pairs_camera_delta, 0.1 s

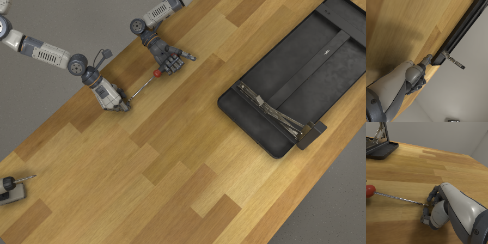R -203 -76 1307, 45 18 88, 42 83 -38, 9, tips 18 30 106, 18 65 108, 7 44 74, -10 40 66, -21 39 59. L -5 -193 1250, 45 58 -68, -52 -45 -73, 0, tips 66 -95 80, 22 -36 65, 5 -33 66, -12 -32 66, -28 -38 70. Camera 1205, -3 -33 -94

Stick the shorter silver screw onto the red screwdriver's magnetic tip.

R: position x=-12 y=-2 z=+1 rotation rx=+0.0 ry=+0.0 rz=-0.1 thumb thumb_x=+0 thumb_y=-1 thumb_z=+0 index index_x=+0 index_y=+0 index_z=+0 middle middle_x=+0 middle_y=+0 middle_z=+0 ring ring_x=+0 ring_y=+0 ring_z=+0 little little_x=+0 little_y=+0 little_z=+0 | L: position x=+0 y=+0 z=-1 rotation rx=+0.0 ry=-0.1 rz=+0.0 thumb thumb_x=-2 thumb_y=-1 thumb_z=+0 index index_x=+0 index_y=-3 index_z=-6 middle middle_x=+0 middle_y=-4 middle_z=-7 ring ring_x=+1 ring_y=-1 ring_z=-4 little little_x=+0 little_y=-1 little_z=-1
